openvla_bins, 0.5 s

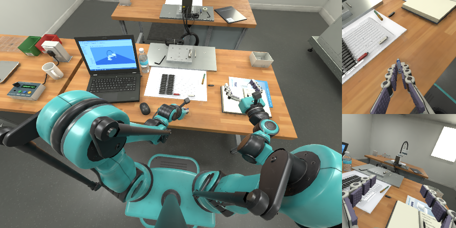R 330 -153 639, -13 -84 53, 99 -15 1, 116. L 87 -21 801, 41 -7 91, 77 57 -30, 11. Camera 1499, 0 -47 -88

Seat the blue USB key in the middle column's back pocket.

128 128 128 128 128 128 255 128 128 127 128 128 128 13
